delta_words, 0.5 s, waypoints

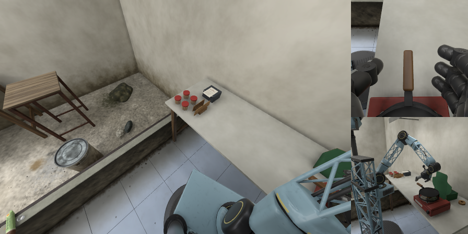R 685 538 50, -48 65 59, 79 2 61, 86, tips 0 -56 176, 30 53 178, 0 53 178, -30 53 178. Base. Camera 758, 0 80 60, 100 0 0

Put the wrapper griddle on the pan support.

done
